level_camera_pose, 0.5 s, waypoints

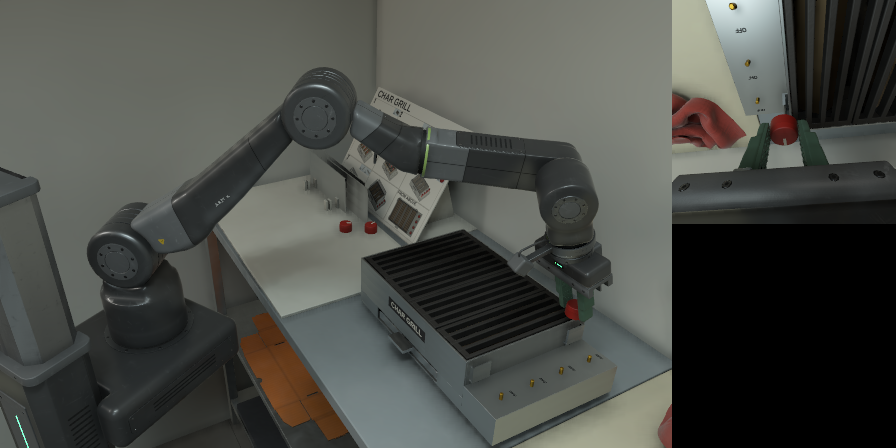R 372 585 773, 27 95 13, -43 0 90, 31. Base. Camera 1603, -1 48 87, 100 2 0
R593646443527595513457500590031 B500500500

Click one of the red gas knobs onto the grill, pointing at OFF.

R600658434528595514456500590000
